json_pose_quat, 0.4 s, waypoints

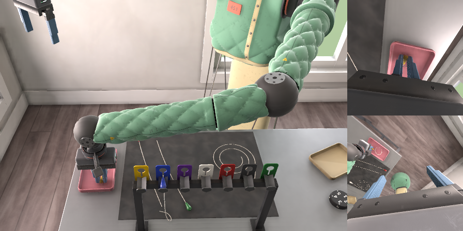R 845 -326 403, 0 0 -100, 0 -100 0, 110. L 937 -64 21, 0 0 -100, 64 -77 0, 12. Camera 1308 477 840, -61 -43 -67, -59 81 1
{"right": {"position": [0.845, -0.326, 0.403], "rotation": [0.000, -1.000, 0.000, 0.001], "gripper": 0.110}, "left": {"position": [0.937, -0.064, 0.021], "rotation": [0.000, 0.941, 0.338, -0.001], "gripper": 0.012}}

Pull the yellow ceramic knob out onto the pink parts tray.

{"left": {"position": [0.937, -0.065, 0.022], "gripper": 0.030}}
